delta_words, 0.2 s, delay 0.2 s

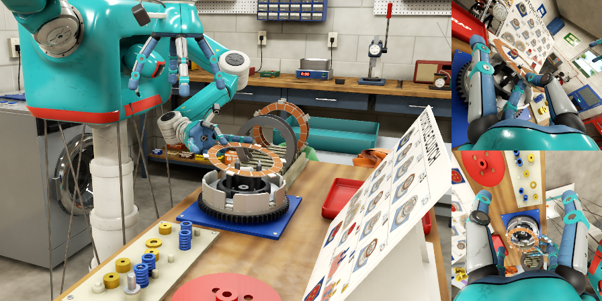R -78 92 719, -1 100 0, -24 -1 97, 126, tips 0 -73 123, 72 0 123, 0 72 123, -72 0 123. L -2 259 944, 62 0 -78, 0 -100 0, 0, tips 0 5 122, 81 0 120, 0 -5 122, -75 0 121. Base. Camera 1242, 0 28 96, 100 -2 0

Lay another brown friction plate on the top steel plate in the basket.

R right 0 L left 1 down 6 away 1 tipaway 0 open 1t500475478i504500497m500534465r500500500
